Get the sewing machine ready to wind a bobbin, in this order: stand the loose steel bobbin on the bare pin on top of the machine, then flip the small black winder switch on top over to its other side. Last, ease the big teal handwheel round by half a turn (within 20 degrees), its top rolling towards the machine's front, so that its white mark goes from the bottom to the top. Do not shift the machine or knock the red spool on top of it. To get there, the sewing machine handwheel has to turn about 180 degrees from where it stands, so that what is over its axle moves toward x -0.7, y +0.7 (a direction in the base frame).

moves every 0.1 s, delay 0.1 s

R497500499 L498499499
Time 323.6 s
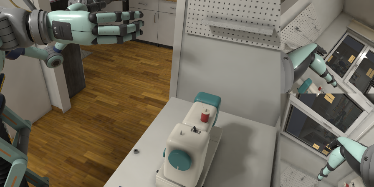C534 R487534377574498567567501426096t515488623i521606624m504606625r487607622e396557293 L469561504542502409415537462096t515512623i521394624m504394625r487393622e382638539

R498499498m500498500
Ri498500500m500481499r500489501
Ri496500500m500456485r500458494
Ri495500500m502444462r502436467
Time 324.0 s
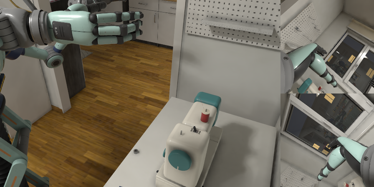C534 R487534377574498567567501426096t515488623i520606624m504595625r487600622e396557294 L469561504542502409415537462096t515512623i521394624m504394625r487393622e381638539

Rm502458456r503448447
Ri498500500m502481468r502476456
Rr501496478
Rm500499493r500499493
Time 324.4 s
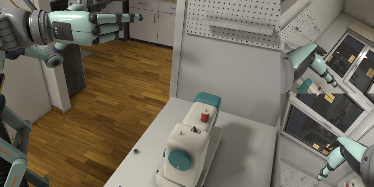C534 R487534377574498567567501426072t515488623i516605624m506544579r490540571e396557294 L469561504542502409415537462096t515512623i521394624m504394625r487393622e381638539

Rm500500495r500500495
Re501485507
R497498498r500501498e496479508
Re492474510
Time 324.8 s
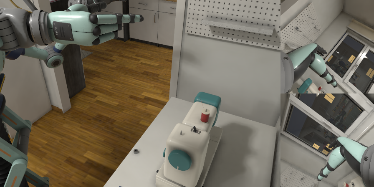C534 R488534377574498567567501426072t515488623i516605624m506544574r490540566e394555294 L469561504542502409415537462096t515512623i521394624m504394625r487393622e381638539

Re490471512
Re490469514
R498502498503499502500t500503501i500497501e496477512
R499509500508497506500t500507502i499494502
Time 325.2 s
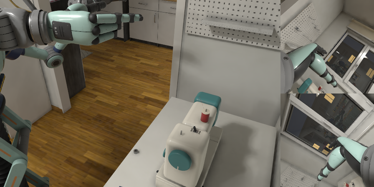C534 R487534377574498567567501426072t515488623i516605624m506544574r490540566e388548296 L469561504542502409415537462096t515512623i521394624m504394625r487393622e382638539

R502518501513494511500t500510501i500491501
R504524501517492514500t500511501i500489501
R504527501520492516500t500511500i500489500
R503527502521491517500t500510500i500490500
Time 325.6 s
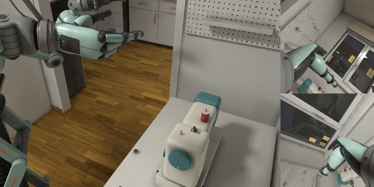C534 R489544379567494574571533438052t515501625i515592626m506544574r490540566e391554293 L469561504542502409415537462096t515512623i521394624m504394625r487393622e382638539

R502527502521491517500t500510500i500490500e516514498
R502527501521491516500t500510500i500489500
R502526501521492515500t500510500i500489500
R502528501521492516500t500509500i500491500e516521499
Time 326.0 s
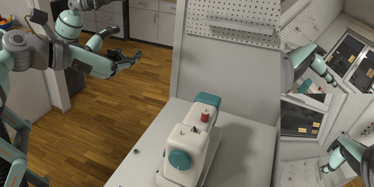C534 R491556382559485580566566464033t515513625i515579626m506544574r490540566e396567290 L469561504542502409415537462096t515512623i521394624m504394625r487393622e381638539

R501527502522491515500t500508500i500496500e508510500
R500526503522491514500t500502500i500497500e503499501
R499524509523491515500t500502500e506486505
R499545514518490515500t500503499i500494499r500500499e525535503 L497499500
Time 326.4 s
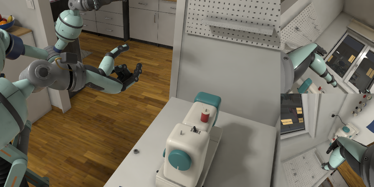C534 R493565386553473580553584493025t515519625i515574626m506543574r490540566e397572289 L469561504542502409415537462096t515512623i521394624m504394625r487393622e381638539

R496527507521491509500t500502500i500499500r501500500e532586505
R498516494529495511500t500501500r501500500e521602510
R498520495529495513500r500500501e506557511
R496524508526493512500r499500500e506530510
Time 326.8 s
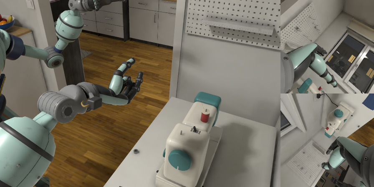C534 R496574388551454572536588531022t515521625i516572626m506543574r491540566e406604292 L470561503542503409415537462096t515512623i521394624m504394625r487393622e382638539

R496523512524493512500e509532514
R500524512524494512500e512541520
R504524511525495512500e513548526
R506525510525496513500e511555533
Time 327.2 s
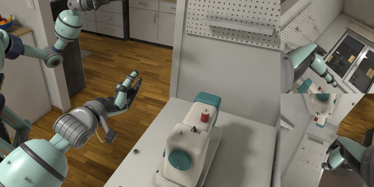C534 R496583394555439558517575564022t515521625i516573626m506543574r490540566e406617296 L468561504542502409415538462096t515512623i521394624m504394625r487393622e381638539

R505524510524496514500
R503522512523496514500
R502524513524497515500
R505525512524498515500
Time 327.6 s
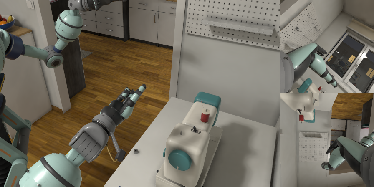C534 R500593398565434538498549587022t515521625i516573626m506543574r490540566e406638308 L469561504542502409415537462096t515512623i521394624m504394625r487393622e381638539

R507528511522498516500
R507531512521497518500
R506532513520497519500
R506534514519498521500
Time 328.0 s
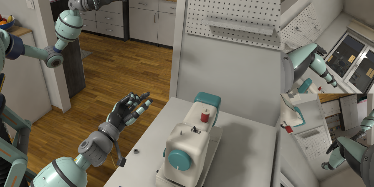C534 R505608404582446519485511598022t515521625i516573626m506543574r490540566e402657327 L469561504542502409415537462096t515512623i521394624m504394625r487393622e381638539

R507537516516498522500
R507540516514498523500
R507544517512497525500
R505546518510496526500
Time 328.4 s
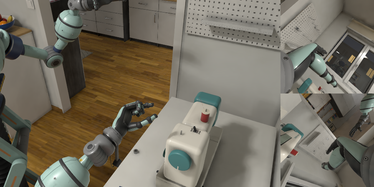C534 R509627411596474513482483597022t515521625i516573626m506543574r490540566e403659330 L469561504542502409415537462096t515512623i521394624m504394625r487393622e381638539

R502547520507496526500
R500549522503496527500
R498551523499495527500
R496551522496494526500
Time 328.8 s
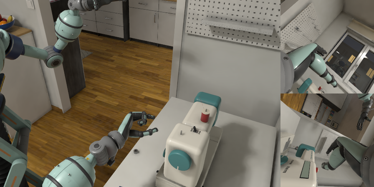C534 R510650422597512519485471594022t515521625i516573626m506543574r490540566e415648323 L469561504542502409415537462096t515512623i521394624m504394625r487393622e381638539

R493550522494494525500
R490549522492494525500
R487547522491494524500
R486545522490494522500
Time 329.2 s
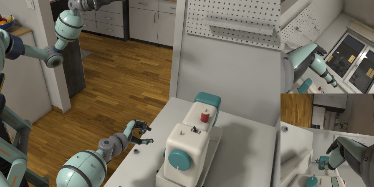C534 R507670431587544524487475596022t515521625i516573626m506543574r490540566e427637324 L469561504542502409415537462096t515512623i521394624m504394625r487393622e381638539

R484545523488493522500
R482543522487493521500
R481542522486494520500 L498499500
R481541521486494519500
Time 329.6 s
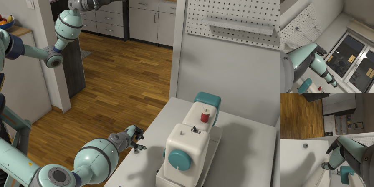C534 R499694442563575519483489598022t515521625i516573626m506543574r490540566e448620340 L469561504542502409415537462096t515512623i521394624m504394625r487393622e381638539

R484535518488495517500
R488525513491497513500
R490515508494498508500
R493507503497499504500
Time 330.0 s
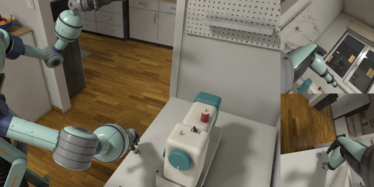C534 R494706448547587511479500598022t515521625i516573626m506543574r490540566e456609359 L469561504542502409415537462096t515512623i521394624m504394625r487393622e381638539

R495502500499499502500
hold
hold
R494508502t500502499i500498499
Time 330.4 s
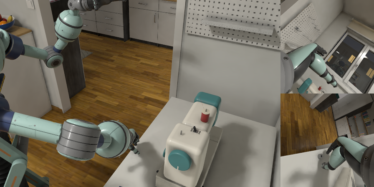C534 R494706448546588510478500598022t515521625i516573626m506543574r490540566e457608361 L469561504542502409415537462096t515512623i521394624m504394625r487393622e381638539

R492514505t500507499i500493499m500500498r500500498
R493516504t500502500i500498500m500500501r501500500
R496513500t500503500i500498500m501500500
R496508499t499498500i499502500m500500501r500500501
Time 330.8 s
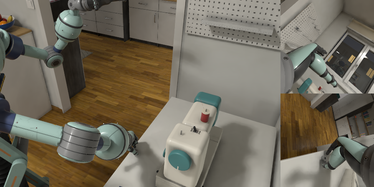C534 R492713449546588510478500598017t515525624i516569625m506543574r490540565e456614363 L469561504542502409415537462096t515512623i521394624m504394625r487393622e381638539

Rt500499500
hold
Rt500501500i500500501
Rt500504500i500497500
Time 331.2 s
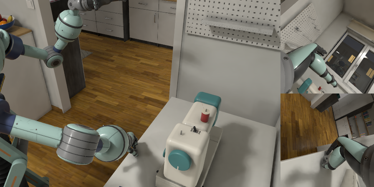C534 R492713449546588510478500598018t515524624i515569625m506543574r490540566e456614363 L469561504542502409415537462096t515512623i521394624m504394625r487393622e381638539

Ri500496500
Rt500504500i500495500
Rt500504500
Ri500495500
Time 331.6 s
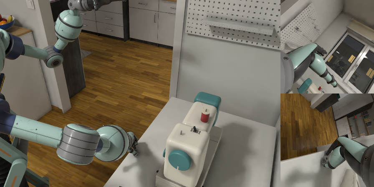C534 R492713450546588511478500598011t515529624i515566626m506543574r490540566e456614363 L469561504542502409415537462096t515512623i521394624m504394625r487393622e381638539

Rt500504500i501495500
Rt500501500i501496499
Rt500505499i501492498m500500497r500501498
Rt500505499i501492498r500500497
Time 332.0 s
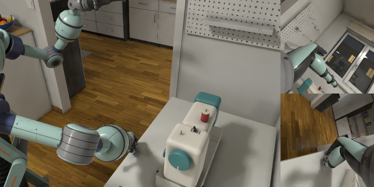C534 R492713450546588511478500598007t515531624i515563625m506543573r490540565e456614363 L469561504542502409415537462096t515512623i521394624m504394625r487393622e381638539

Rm500500497r500500497
Ri501495499m500500497r500500497
Rm500500497r500500497
Rm500500497
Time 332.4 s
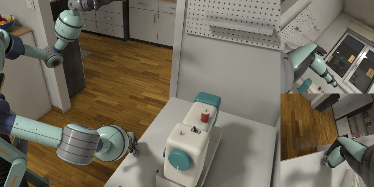C534 R492713450546588511478500598007t515531624i515562625m506544569r490541561e456614363 L469561504542502409415537462096t515512623i521394624m504394625r487393622e381638539

Rm500500497r500501498
R497499498t501506498i501494498
R499488498t501507498m500501498r500501498
R501474497t501506499i501495499
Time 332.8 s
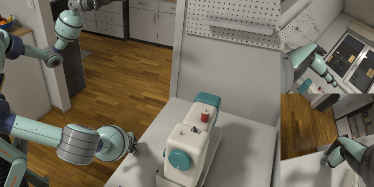C534 R492711449546588510478500598006t515532624i516562625m506544566r490542559e456613362 L469561504542502409415537462096t515512623i521394624m504394625r487393622e381638539

R504460494500502500500t500505499m500501500
R506452491500504500500t500504499i500496499m500500501r500500501
R509449489500506500500i500495499m500499502
R510450487500507500500r500500502
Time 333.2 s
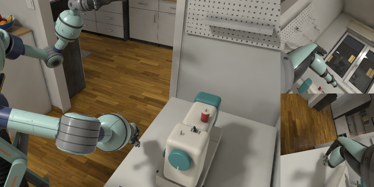C534 R496692446547588508483500599007t515532624i515563626m506544567r490542559e458596357 L469561504542502409415537462096t515512623i521394624m504394625r487393622e381638539

R510450486499508500500
R511449486499508500500t501505499i501494499
R511449487500508501500t501504499i501495499
R510451487500508501500
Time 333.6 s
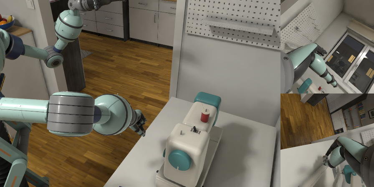C534 R501673440548588503493500600006t515532624i515562626m506543567r490542560e458581353 L469561504542502409415537462096t515512623i521394624m504394625r487393622e381638539

R510450487499508500500
R510452486499507500500t500505498
R508460486499506501500t500507498i500493498r500500499
R506467487499506501500t500505499i500495499e492475511
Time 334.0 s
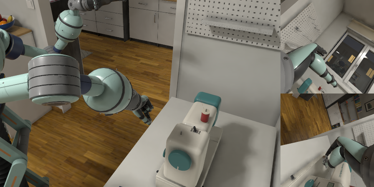C534 R507649434547588497505501600006t515532624i516562626m506544568r490542560e451556353 L469561504542502409415537462096t515512623i521394624m504394625r487393622e381638539

R507471486499505501500e495488502
R514471481499505500500e497497494
R519471476499505499500r500500501e500512482
R524481469500504500500e506538469
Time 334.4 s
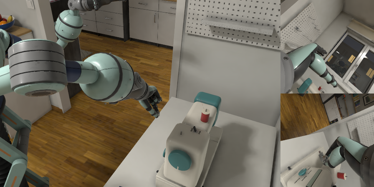C534 R515636426547588492513502599006t515532624i515563626m506544568r490542560e448552346 L469561504542502409415537462096t515512623i521394624m504394625r487393622e381638539

R530493463e509553469
R530502462e509551480
R526504467e508539492
R518505477499500500500
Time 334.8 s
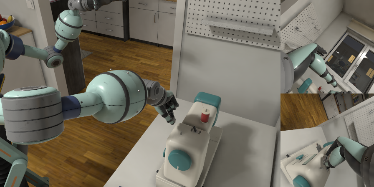C534 R527635412546588492515501599006t515532624i515563626m506544568r490542560e448566334 L469561503542503409415537462096t515512623i521394624m504394625r487393622e381638539

R512504484t501505499i501493498
R505503491i501494498
hold
Rt500505499i501495499
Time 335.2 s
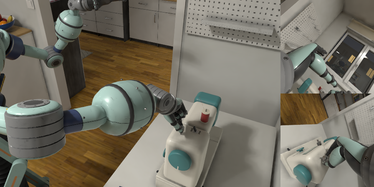C534 R533637407546588491515502599006t516531624i515562626m506544568r490542560e449572332 L469561504542502409415537462096t515512623i521394624m504394625r487393622e381638539

hold
hold
hold
R497498500
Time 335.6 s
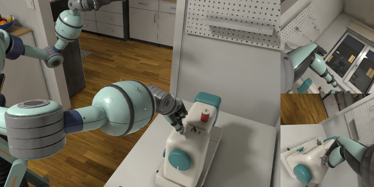C534 R533637407547588491515502599006t515532624i516562626m506544568r490542560e449572332 L469561504542502409415537462096t515512623i521394624m504394625r487393622e381638539

R496497500
hold
hold
hold
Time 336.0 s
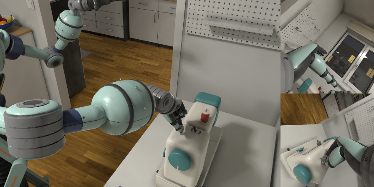C534 R533636407547588491515502599006t515532624i516562626m506544568r490542560e448572331 L469561504542502409415537462096t515512623i521394624m504394625r487393622e381638539

R500501501502500499500
R501504501503500499500
hold
hold
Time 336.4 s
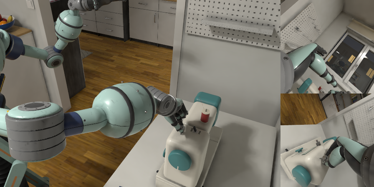C534 R534638407547588494515499599006t515532624i516562626m506544568r490542560e449573331 L469561504542502409415537462096t515512623i521394624m504394625r487393622e381638539

hold
hold
R497500501
R498501501
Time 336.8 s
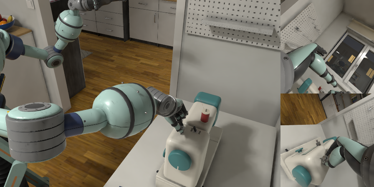C534 R533638408547588494515499599006t515532624i516562626m506544568r490542560e449573331 L469561504542502409415537462096t515512623i521394624m504394625r487393622e381638539

R498502501
R497502500
R497504500
R497506499
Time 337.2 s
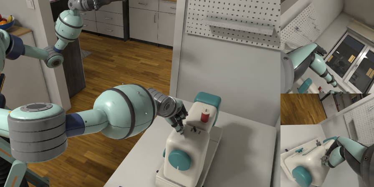C534 R534639408547588494515499599006t515532624i516562626m506544568r490542560e449574332 L469561504542502409415537462096t515512623i521394624m504394625r487393622e381638539

R497508499
R497507500
R497504500
hold
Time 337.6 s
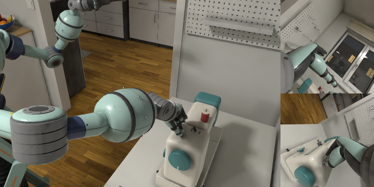C534 R533642408547588494515499599006t515532624i516562626m506544568r490542560e449575332 L469561504542502409415537462096t515512623i521394624m504394625r487393622e381638539

hold
Rt501504499i500496499
Rt500501500i500499500
Rt500499500i500501500
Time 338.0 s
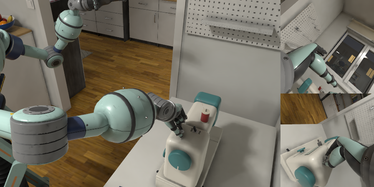C534 R533642408547588494515499599007t515531624i515562626m506544568r490542560e449576332 L469561504542502409415537462096t515512623i521394624m504394625r487393622e381638539

hold
Rt500499500i500501500
Rt500499500i500501500
Rt500497500i500503500
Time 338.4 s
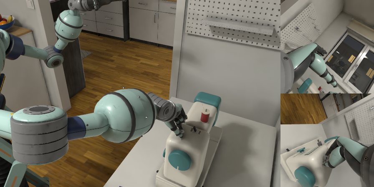C534 R533642408547588494515499599009t515530625i516564626m506544568r490542560e449576332 L469561504542502409415537462096t515512623i521394624m504394625r487393622e381638539

Rt500494500i500506500m500500502r500499502
Rt500496500m500499503r500499503
Ri499503500m500500505r500499504
Ri499500499m500499503r500500503
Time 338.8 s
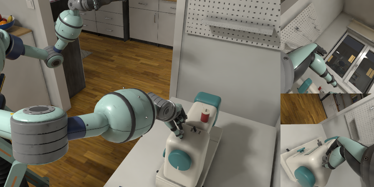C534 R533642408547588494515499599016t515525625i516569626m506543571r490541563e449576332 L469561504542502409415537462096t515512623i521394624m504394625r487393622e381638539

Rm500500502r500500502
R498497500m500501502r500500502
R498490500m500501502
R500483501500501500500
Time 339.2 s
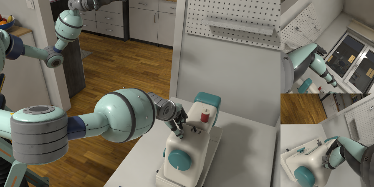C534 R534641408547588494515499599016t515525625i515569625m507543574r490540566e449575332 L469561504542502409415537462096t515512623i521394624m504394625r487393622e381638539

R507486503500502500500
R514494506499503501500e514507529
R514503504e515511530
R511506501
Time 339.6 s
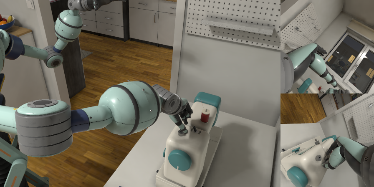C534 R539638410546589492518500598016t515525625i515569625m507544574r490540566e452574337 L469561504542502409415537462096t515512623i521394624m504394625r487393622e381638539

R507508497
R504505496
R503502495
R503500496
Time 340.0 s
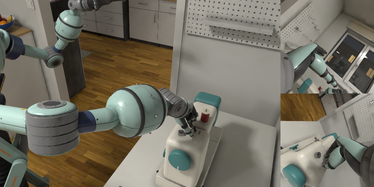C534 R543641409546589492518500598016t515525625i515569625m507544574r490540566e453577339 L469561504542502409415537462096t515512623i521394624m504394625r487393622e381638539

R504498496
R504499496
R502499497500501500500
Ri500499500
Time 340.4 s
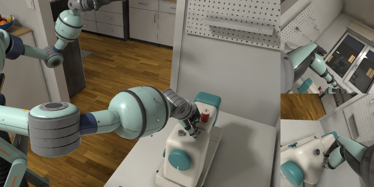C534 R545641407546588492518500598016t515525625i515569625m507544574r490540566e454579340 L469561504542502409415537462096t515512623i521394624m504394625r487393622e381638539

hold
hold
hold
R498498499
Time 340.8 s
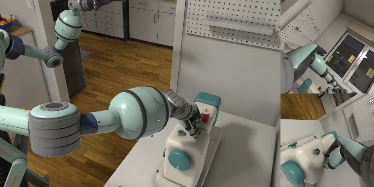C534 R545641407546589492518500598016t515525625i515568625m507544574r490540566e454579340 L469561504542502409415537462096t515512623i521394624m504394625r487393622e381638539

R498498498
R498499498
hold
hold
